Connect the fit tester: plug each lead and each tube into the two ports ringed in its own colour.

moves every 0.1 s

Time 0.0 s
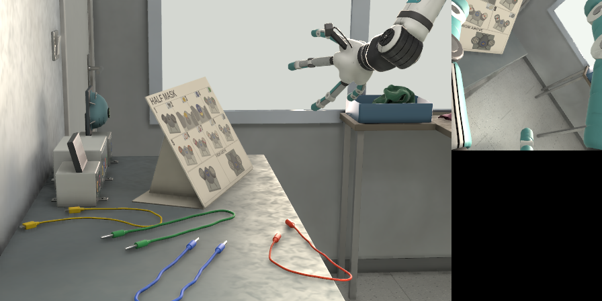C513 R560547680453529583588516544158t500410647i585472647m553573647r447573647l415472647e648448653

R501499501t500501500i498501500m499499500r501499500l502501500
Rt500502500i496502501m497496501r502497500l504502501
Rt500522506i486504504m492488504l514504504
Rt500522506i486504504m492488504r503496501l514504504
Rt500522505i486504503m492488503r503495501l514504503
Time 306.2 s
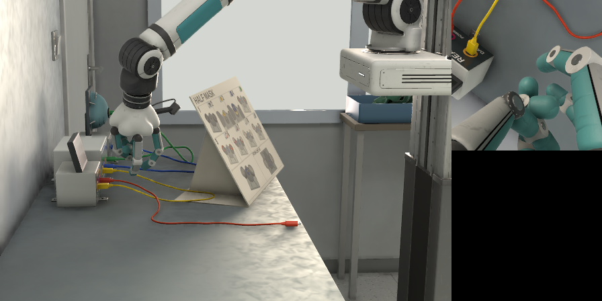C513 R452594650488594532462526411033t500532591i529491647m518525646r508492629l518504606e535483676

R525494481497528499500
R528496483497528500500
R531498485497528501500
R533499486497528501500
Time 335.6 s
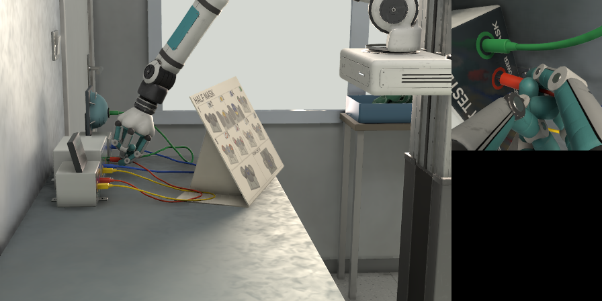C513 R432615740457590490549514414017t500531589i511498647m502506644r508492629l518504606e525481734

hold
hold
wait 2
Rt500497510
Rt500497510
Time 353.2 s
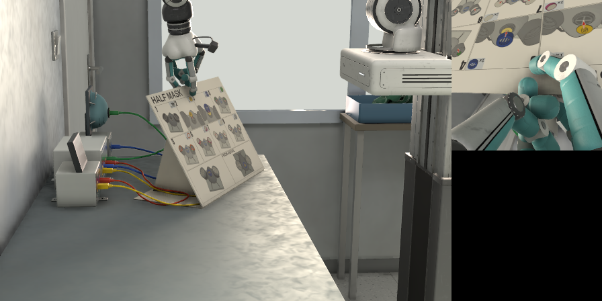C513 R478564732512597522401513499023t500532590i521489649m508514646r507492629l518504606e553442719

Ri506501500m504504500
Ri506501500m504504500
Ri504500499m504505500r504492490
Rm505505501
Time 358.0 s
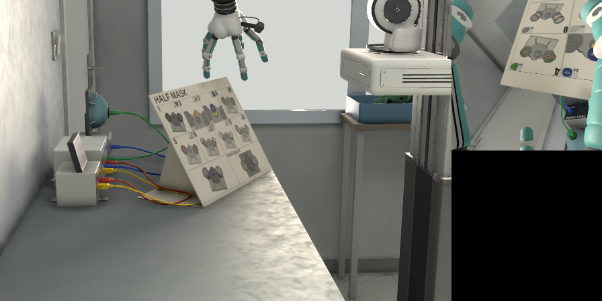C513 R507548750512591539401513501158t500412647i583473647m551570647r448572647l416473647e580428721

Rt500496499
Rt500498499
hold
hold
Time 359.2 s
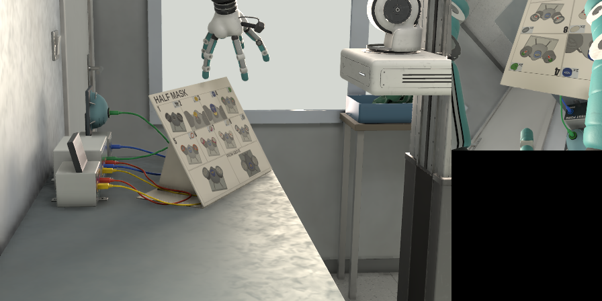C513 R507548750512591539401513501158t500410646i586472647m553573647r447573647l414472647e580428721

done
